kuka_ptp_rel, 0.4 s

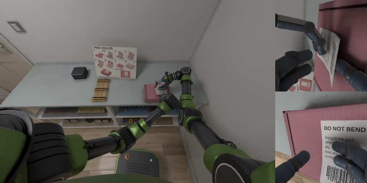R joints 5 38 59 72 -106 91, 657 -103 903, -7 51 -86, 15 -84 -52, 33, tips 0 -25 146, 12 24 147, -12 25 147. L joints -47 22 85 -22 -92 53, 602 -129 905, 90 14 -41, -40 -6 -91, 31, tips 0 27 145, 12 -21 147, -12 -21 146. Torso joints 590. Base. Head 7 54. Camera 107 7 1586, 58 7 -81, 12 -99 0

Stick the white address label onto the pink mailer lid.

R: PTP_REL {A1 0.04, A2 -0.10, A3 -2.29, A4 -0.63, A5 0.71, A6 -2.37}
R: GRIP(32.2)
L: PTP_REL {A1 -0.10, A2 -0.09, A3 0.20, A4 -0.03, A5 -0.14, A6 0.05}
L: GRIP(28.2)
L: SET_thumb({thumb_x 0.0, thumb_y -2.9, thumb_z 0.0})
